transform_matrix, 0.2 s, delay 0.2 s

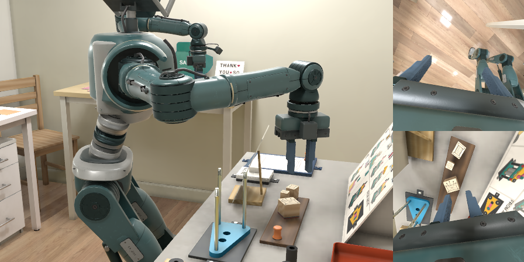R 419 -437 127, 1 1 -100, 100 9 1, 32. L 263 403 184, 0 0 -100, 0 -100 0, 110. Base. Camera 102 -1405 473, 8 96 -25, 100 -8 0
right matrix: -0.093 0.996 0.005 0.419 0.996 0.092 0.006 -0.437 0.005 0.006 -1.000 0.127; gripper: 0.032
left matrix: 1.000 0.000 0.001 0.263 0.000 -1.000 0.001 0.403 0.001 -0.001 -1.000 0.184; gripper: 0.110
base: 0.000 0.000 0.000

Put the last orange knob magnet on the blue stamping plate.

right matrix: -0.157 0.988 0.005 0.362 0.988 0.157 0.004 -0.520 0.003 0.006 -1.000 0.118
